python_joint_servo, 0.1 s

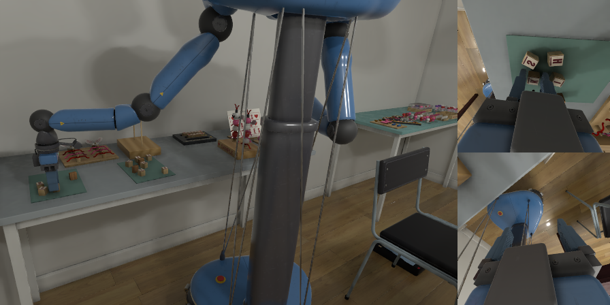R joints 0 -35 142 0 -107 0, 219 -216 93, 0 0 -100, 0 -100 0, 94. L joints 94 34 54 0 -89 10, 42 763 29, 0 -1 -100, 97 24 0, 32. Torso joints 692. Base. Camera -983 403 512, 91 -22 -34, -22 -97 6
right.servo_j([0.002, -0.603, 2.477, 0.002, -1.873, -0.002])
right.gripper.move(0.094)
left.servo_j([1.639, 0.596, 0.950, -0.003, -1.553, 0.172])
left.gripper.move(0.032)
torso.move(0.692)
base.move(0.000, 0.000, 0.000)

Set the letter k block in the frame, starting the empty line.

left.servo_j([1.639, 0.596, 0.949, -0.003, -1.552, 0.172])
left.gripper.move(0.018)
